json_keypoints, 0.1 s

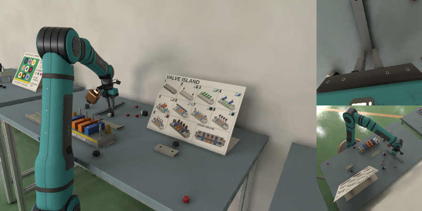R 727 226 21, 17 -1 -99, -2 -100 0, 21. Camera -385 -568 469, 88 37 -31, 40 -92 4
{"arm": {"points": [706.2, 226.6, 138.9, 727.2, 246.6, 20.6, 726.3, 205.2, 20.7]}}

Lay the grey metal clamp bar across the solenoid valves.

{"arm": {"points": [692.8, 224.1, 187.1, 715.3, 237.0, 69.0, 712.6, 207.7, 68.9]}}
